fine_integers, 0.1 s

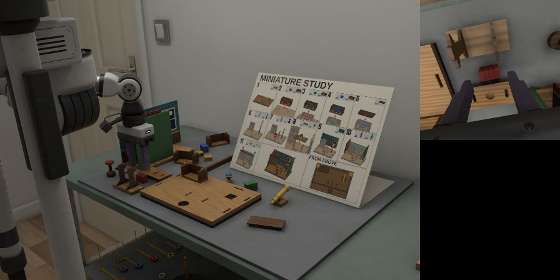R 513 172 66, 0 0 -100, -5 100 0, 50. Base. Camera -173 -848 543, 65 68 -33, 71 -70 -7
51304,17177,6568,-707,31385,21,4982,0,0,0

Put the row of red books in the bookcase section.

51295,17155,6226,-710,31383,35,4982,-2,-4,0
